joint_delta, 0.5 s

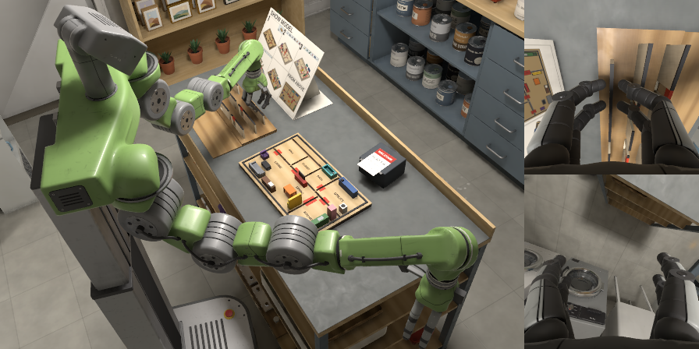R joints 26 53 37 19 126 140 60, 624 -465 299, 0 0 -100, 76 64 0, 126, tips 18 -74 147, 18 74 147, -18 74 147, -18 -74 147. L joints 50 32 31 28 36 -111 2, 444 630 85, 0 0 -100, -96 -26 0, 17, tips 18 16 147, 18 -16 146, -18 -16 147, -18 16 147. Torso joints 785. Base. Camera 244 -926 1353, 8 68 -73, 97 -21 -10

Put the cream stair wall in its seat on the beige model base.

R500496497504503496503500 L498502494494493514495501t500500500i500500500m500500500r500500500 T504 B500500500
